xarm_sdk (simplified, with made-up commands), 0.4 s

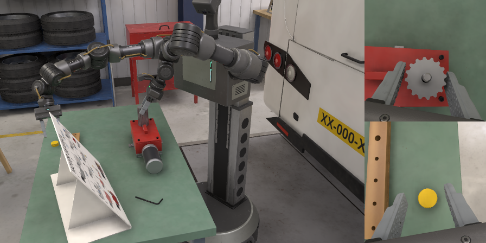R 744 -318 900, 18 50 -85, 94 -34 0, 52. L 416 -80 993, 40 -33 -85, -64 -77 0, 54. Base. Camera 1262 1070 1633, -62 -65 -45, -72 69 -1
right.set_servo_cartesian([743.8, -318.3, 900.3, 179.8, -31.9, 70.4])
right.set_gripper_position(399)
left.set_servo_cartesian([415.6, -80.2, 992.6, 180.0, -31.5, -39.8])
left.set_gripper_position(414)
base.move(0.0, 0.0, 0.0)

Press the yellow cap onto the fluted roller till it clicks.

right.set_servo_cartesian([743.0, -317.2, 881.1, 179.8, -31.9, 70.4])
left.set_servo_cartesian([415.5, -79.2, 1020.4, 180.1, -31.5, -39.9])
